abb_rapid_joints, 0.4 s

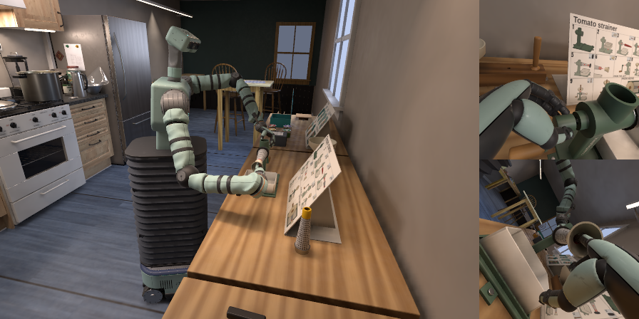R joints 10 31 33 81 145 -124 -53, 406 -396 87, 40 53 -74, 12 77 62, 49, tips 12 15 104, 23 120 81, 5 35 55. L joints 102 32 -115 91 111 9 61, 484 -113 154, -36 -74 -57, -93 34 14, 14, tips 9 -24 104, 20 -50 104, 4 -52 105. Torso joints 267. Base. Camera 156 -1394 598, 14 92 -37, 99 -14 2
T_ROB_R: MoveAbsJ [10.1,31.1,33.4,80.7,145.3,-123.6,-52.6], vmax, fine, tool0;
T_ROB_R: g_MoveTo 49.4;
T_ROB_R: Set_thumb [12.3,15.4,104.4];
T_ROB_R: Set_index [23.1,120.1,80.9];
T_ROB_R: Set_middle [4.9,34.7,54.6];
T_ROB_L: MoveAbsJ [102.0,32.0,-114.8,91.4,111.5,8.5,60.9], vmax, fine, tool0;
T_ROB_L: g_MoveTo 14.1;
T_ROB_L: Set_thumb [9.1,-24.4,103.5];
T_ROB_L: Set_index [19.5,-49.8,104.0];
T_ROB_L: Set_middle [4.2,-52.3,104.9];
Set_torso [266.7];
Set_base [0.0,0.0,0.0];

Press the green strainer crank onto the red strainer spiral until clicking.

T_ROB_R: MoveAbsJ [9.7,30.3,33.2,83.8,142.5,-122.3,-51.7], vmax, fine, tool0;
T_ROB_R: g_MoveTo 50.1;
T_ROB_R: Set_thumb [12.4,14.7,104.3];
T_ROB_R: Set_index [20.6,119.1,83.2];
T_ROB_R: Set_middle [4.4,36.4,56.2];
T_ROB_L: MoveAbsJ [103.2,30.4,-116.2,91.3,112.9,10.3,60.3], vmax, fine, tool0;
T_ROB_L: g_MoveTo 0.2;
T_ROB_L: Set_thumb [16.0,-56.2,88.6];
T_ROB_L: Set_index [17.4,-35.5,98.9];
T_ROB_L: Set_middle [4.2,-35.1,96.8];
